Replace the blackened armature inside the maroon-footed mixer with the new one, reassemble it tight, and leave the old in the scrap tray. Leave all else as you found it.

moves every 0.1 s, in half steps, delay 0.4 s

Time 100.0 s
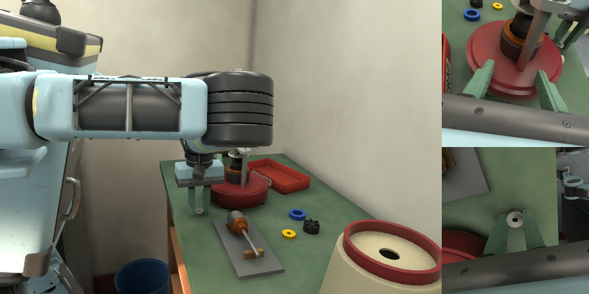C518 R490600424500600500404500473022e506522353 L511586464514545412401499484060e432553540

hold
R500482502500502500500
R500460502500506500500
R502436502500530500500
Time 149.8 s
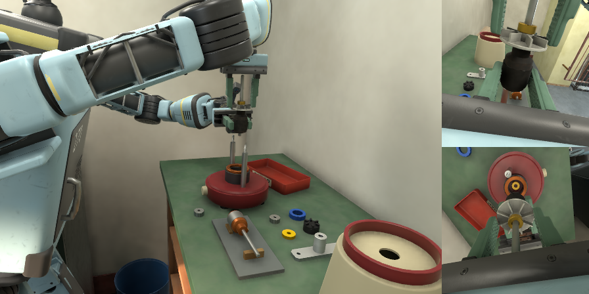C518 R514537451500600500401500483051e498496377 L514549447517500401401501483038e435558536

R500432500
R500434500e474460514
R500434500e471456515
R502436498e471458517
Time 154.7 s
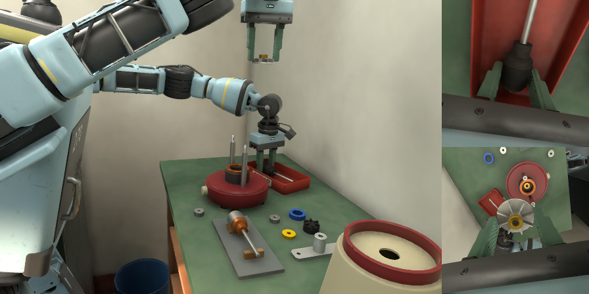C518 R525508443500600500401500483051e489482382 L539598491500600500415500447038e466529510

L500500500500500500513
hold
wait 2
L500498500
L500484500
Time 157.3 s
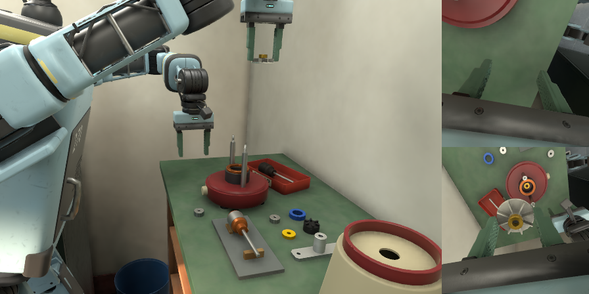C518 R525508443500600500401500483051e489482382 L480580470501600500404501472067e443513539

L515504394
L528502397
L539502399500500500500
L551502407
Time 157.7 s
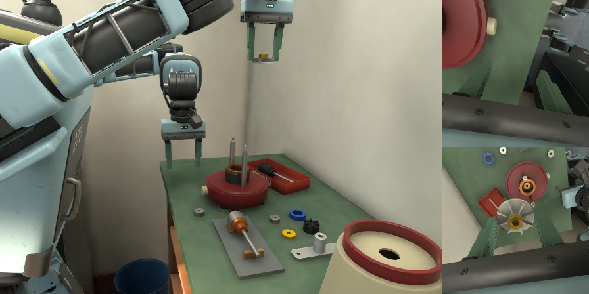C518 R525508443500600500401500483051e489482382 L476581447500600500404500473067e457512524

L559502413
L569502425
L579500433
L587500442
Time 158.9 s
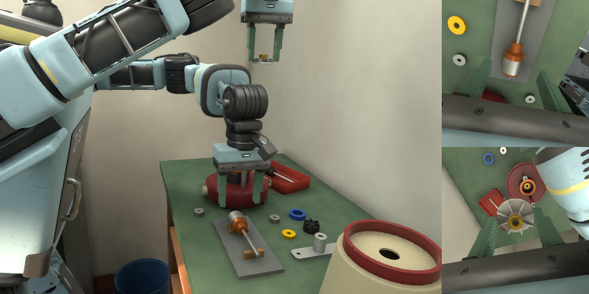C518 R526508443500600500401500483051e489482382 L512582401500600500404500473067e474519469

hold
L495508507
L491520516
L490534521
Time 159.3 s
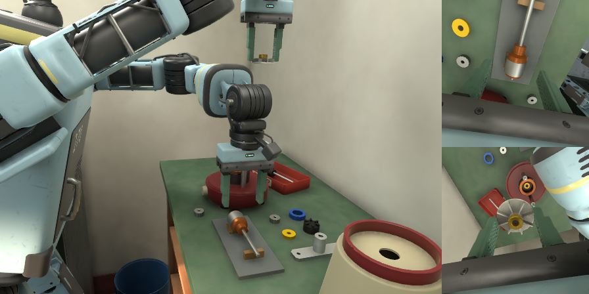C518 R525508443500600500401500483051e489482382 L513582401500600500404500473067e474519468

L490544519
L492548512
L499546504
L500538500
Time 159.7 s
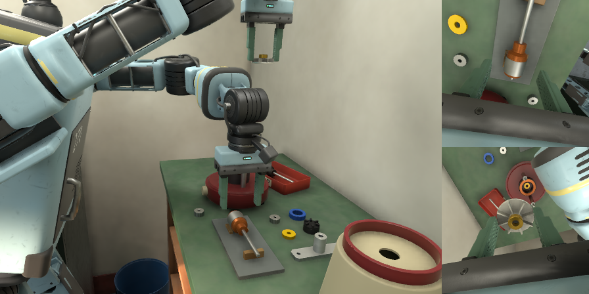C518 R525508443500600500401500483051e489482382 L512584403500600500404500473067e474520469

L500528498
L500516500
hold
hold
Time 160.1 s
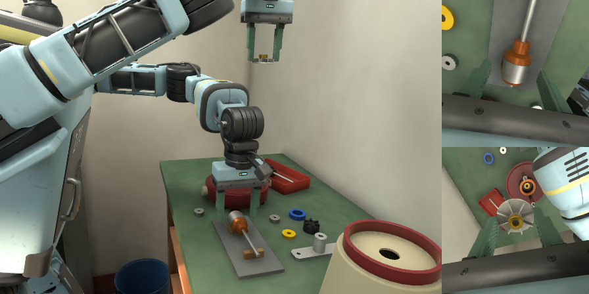C518 R525508443500600500401500483051e489482382 L511594405500600500404500473067e474525472

L500500500500500500460
L500500500500500500460
L500500500500500500460
L500500500500500500460
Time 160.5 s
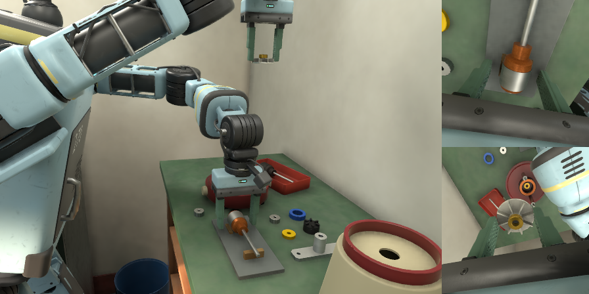C518 R525508443500600500401500483051e489482382 L511597405500600500404500473067e474527472

L500500500500500500490
L500500500500500500490
L500500500500500500490
hold
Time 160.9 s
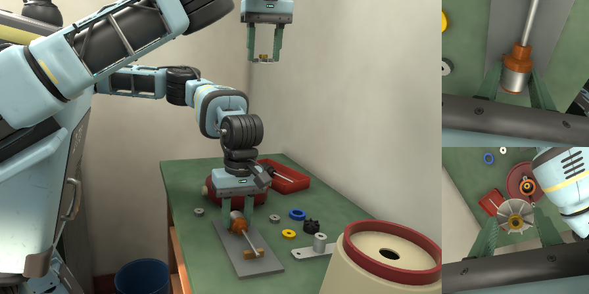C518 R525508443500600500401500483051e489482382 L511597405500600500404500473038e474527472

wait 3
L500488500
L500474502
L497454503498500498500
L487440507494500499500e498460529
L466440520485500497500
L443448537476500495500
L429458549470502494500
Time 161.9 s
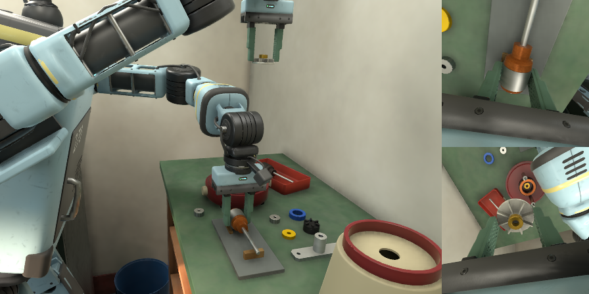C518 R526508443500600500401500483051e489482382 L511595405500600500404500473038e474526472

L427454551468502493500
L432454554463502492500
L442452560461502490500
L458450569455504492500
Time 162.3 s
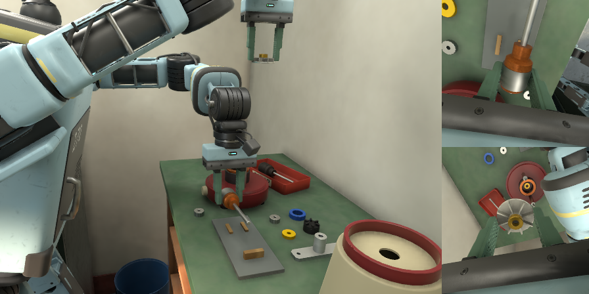C518 R526508443500600500401500483051e489482382 L504583409503599490404500473038e473519486

L471450574451504490500
L482450578448504489500
L491448578448504489500
L504450571446504487500
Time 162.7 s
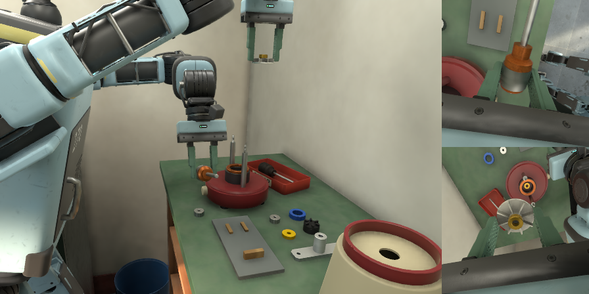C518 R525508443500600500401500483051e489482382 L489573421508593464403499475038e463519515

L516454562446502487500
L532460552446502487500
L546462543446504487500
L556466533446504487500
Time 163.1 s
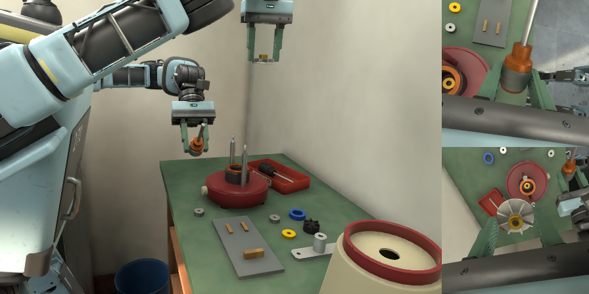C518 R525508443500600500401500483051e489482382 L485562437513573432402498479038e440528541

L563468525448502487500
R494500499 L563476517454502488500e519564467
R483500498 L559484507463502490500e531554462
R469498497e501484475 L553494490476500495500
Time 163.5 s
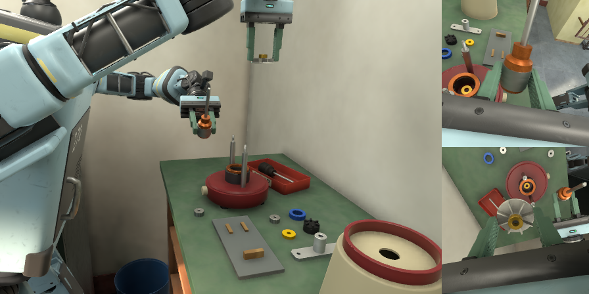C518 R525508443500600500401500483051e489482382 L491553449517539409402498481038e424541549

R456500495e499478467 L548504475487500499500
R460498495 L537504473
R472502496 L524508480
R487500499 L514506491
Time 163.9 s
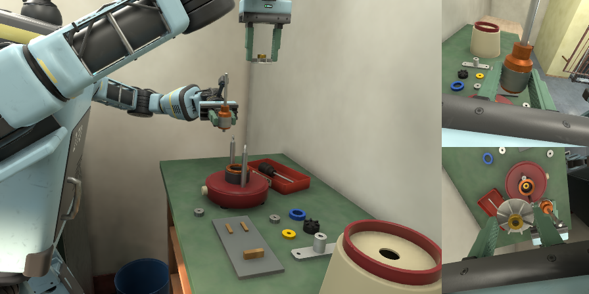C518 R524508443500600500401500483051e490482380 L505548453517505402401500483038e427555542

hold
hold
hold
R498506509
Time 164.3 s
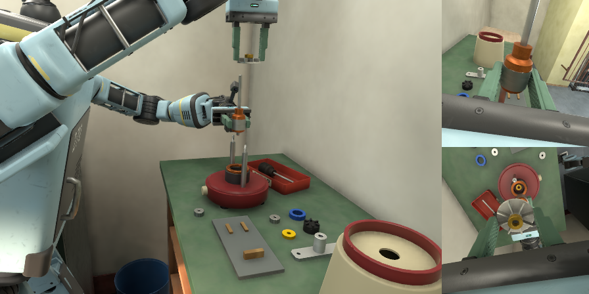C518 R516508442500600500401500483051e490478375 L513549448517500401401500483038e435558536

R496514519
R493522532
R492528537
R495530532
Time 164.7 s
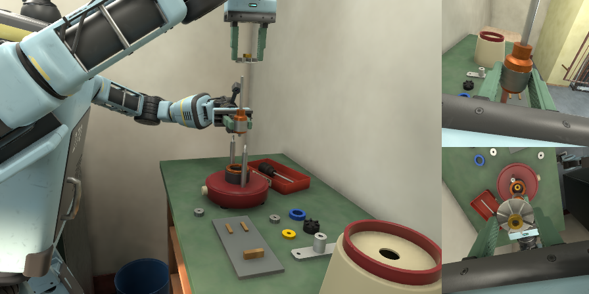C518 R516508442500600500401500483051e490478375 L514549448517500401401500483038e435559535

R497526521
R498522511
R498522502
R500524500
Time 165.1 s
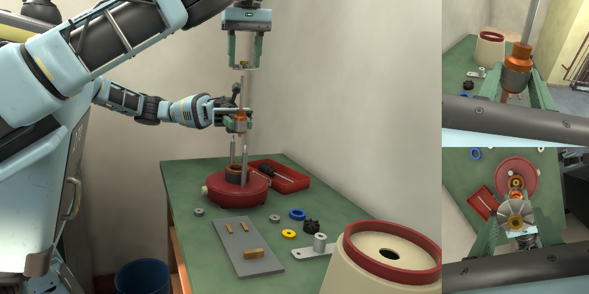C518 R514513449500600500401500483051e489480379 L514549448517500401401500483038e435558535

R500524500
R500522500
R500518500 L500496498500500498500
R498512500
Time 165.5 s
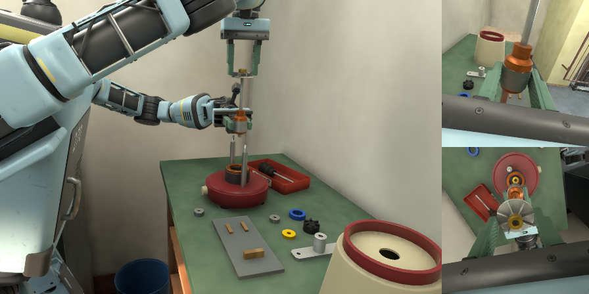C518 R514517451500600500401500483051e490483381 L514550448517500401401500483038e435559535

L500498498
R500502500
hold
hold
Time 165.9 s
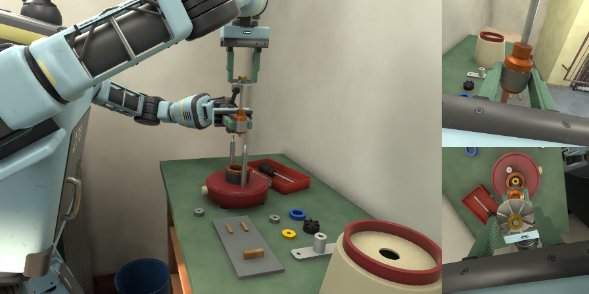C518 R514522451500600500401500483051e492484380 L514549448517500401401500483038e435559535

R500510502
R500520502
R500536500
R500546500
R500550500
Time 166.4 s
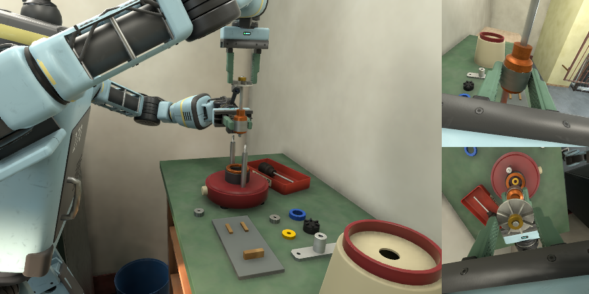C518 R514522451500600500401500483051e492485380 L514549448517499401401500483038e435559535

R500546502
R498536502
R498526500
R500520500
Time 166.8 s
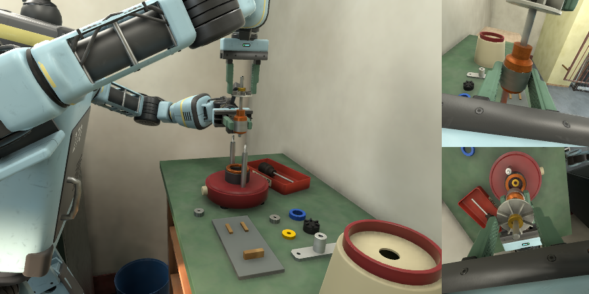C518 R514530451500600500401500483051e494487378 L514549448517500401401500483038e435559535

R500516500
hold
hold
hold
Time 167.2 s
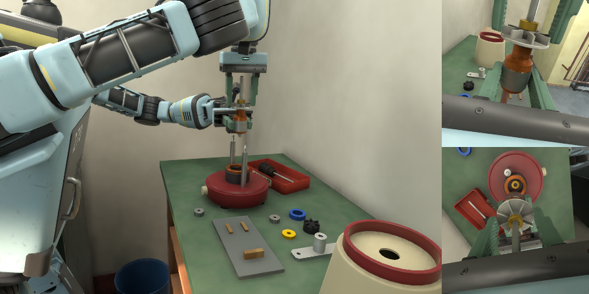C518 R514537451500600500401500483051e496491377 L514549448517500401401501483038e435559535

R500510502
R500514502
hold
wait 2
R500502500
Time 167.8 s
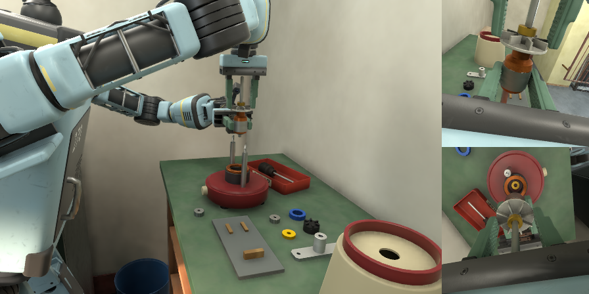C518 R514538451500600500401500483051e496492377 L514550448517500401401500483038e435559535

R500500500500500500511
R500500500
hold
hold
R498498500
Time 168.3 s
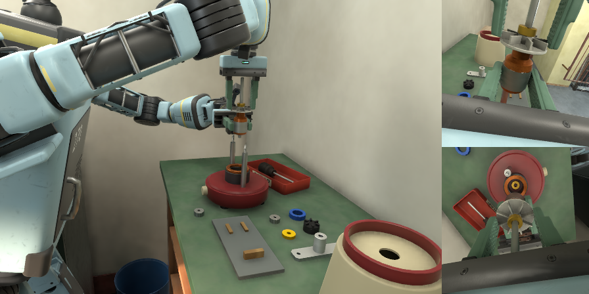C518 R514538451500600500401500483051e496492377 L514550448517500401401500483038e435559535

R498486500
R500470500
R500454500e487476507
R500448498e483468508
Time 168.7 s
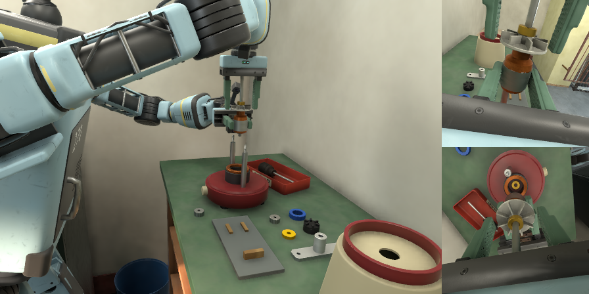C518 R514538451500600500401500483062e496492377 L514549448517500401401500483038e435559535

R500454498e485474507
R500466498e491486506
R498482500
R500496500
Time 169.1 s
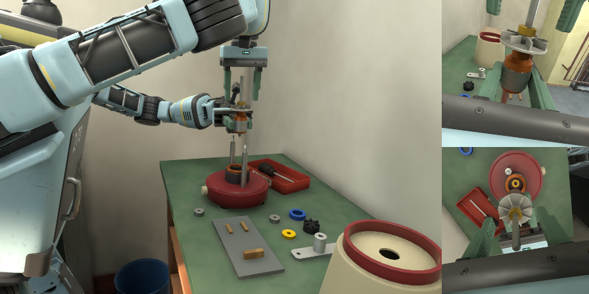C518 R514531451500600500401500483062e495489378 L514549448517500401401500483038e435559535

hold
R500498500500500500460
R500500500500500500460
R498500500500500500460
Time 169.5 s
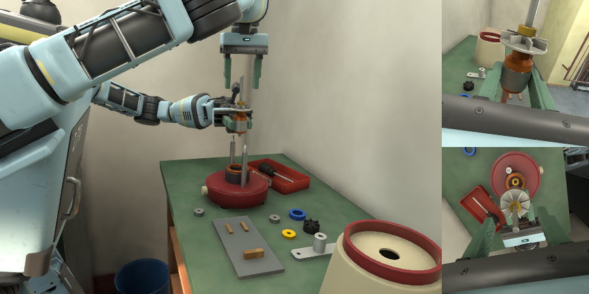C518 R514525451500600500401500483062e493485379 L514549448517500401401500483038e435559535

R500500500500500500460
R500500500
hold
hold
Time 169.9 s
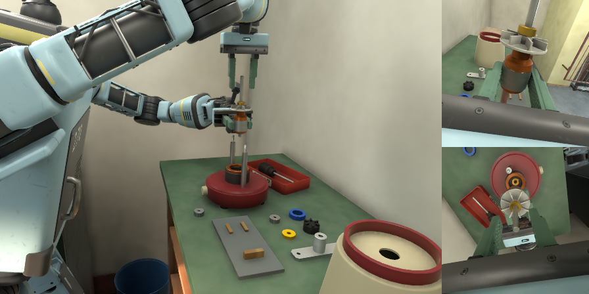C518 R514525451500600500401500483034e493485379 L514549448517500401401500483038e435559535

hold
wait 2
L500500500500500500522
hold
hold
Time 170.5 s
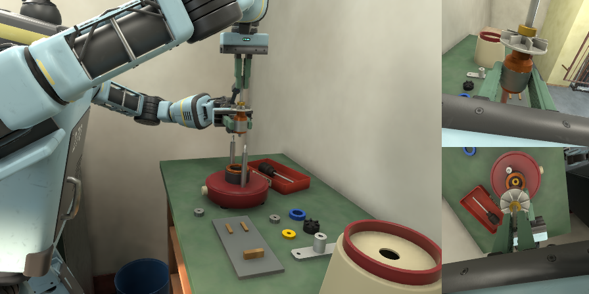C518 R514525451500600500401500483008e493485379 L514549448517500401401500483038e435559535

hold
L497500507
L496500517
R500502500 L494500536
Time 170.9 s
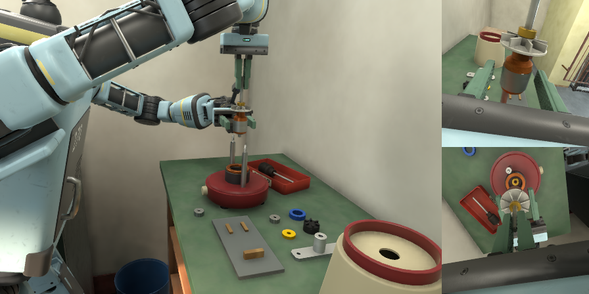C518 R514525451500600500401500483008e493485379 L514549448517500401401500483060e435558535

R500510500 L490500557
R500522498 L488512566504500501500
R498534498 L489534562515500503500
R500542498 L492560549528500504500
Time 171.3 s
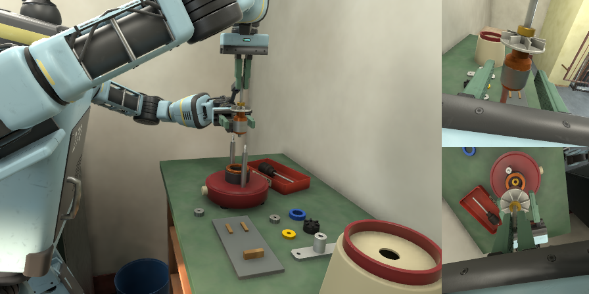C518 R514525451500600500401500483008e493485379 L513549450517500401401500483060e434558536

R500544498 L496584536538500506500
R500542498 L497600521543500507500
R499544496 L499604513545500508500
R499538496 L499588506539500508500e513480503
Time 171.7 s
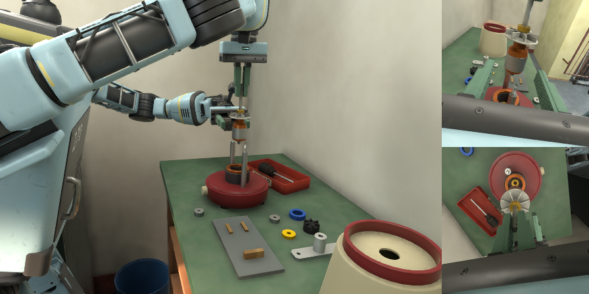C518 R514531451500600500401500483008e494487378 L511554463517507402401500483060e429557540

R500528498 L500560502528500504500
R500514500 L498534502515500503500
L498512500506500501500
hold
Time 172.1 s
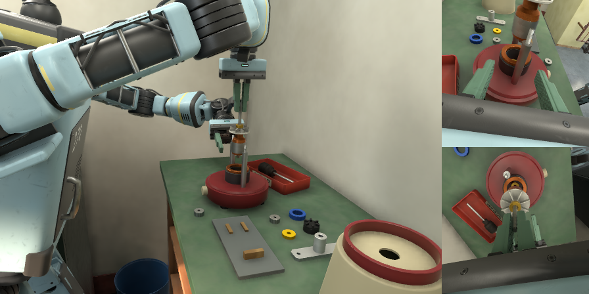C518 R514541450500600500401500483008e497492376 L511575468516537409401500483060e428553542

hold
hold
hold
hold
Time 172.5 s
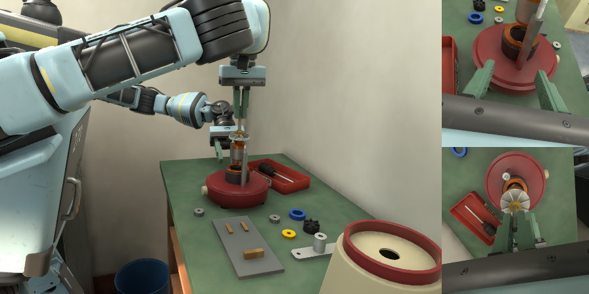C518 R514544450500600500401500483008e498494375 L510581468515547413401501483060e430551543

R498496500 L500500500
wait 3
R500508500 L502508489
R500520502 L502516481
R500532502 L502520481500500502500
R500538502 L503518487
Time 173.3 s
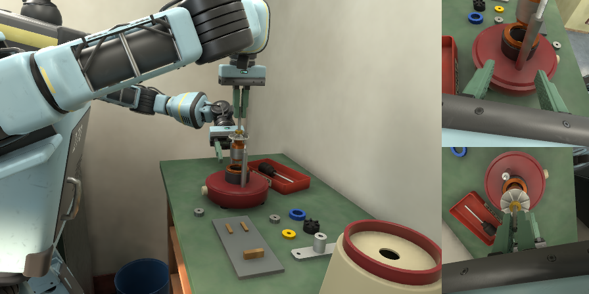C518 R514544450500600500401500483008e497494375 L510581468515547413401501483060e430551543

R502532500 L503518493
R500522500 L500516498
R500514500 L500514500
R500514500 L498518500
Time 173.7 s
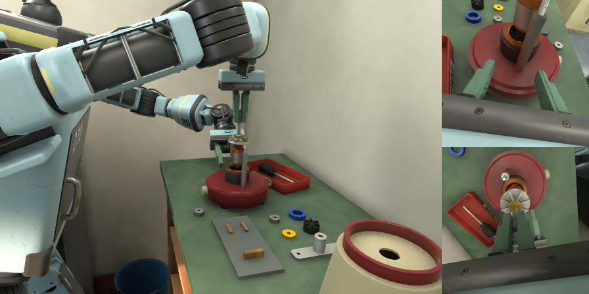C518 R514548451500600500401500483008e498496375 L511584465515547413401500483060e431553541

R500514500
R502514500
hold
hold
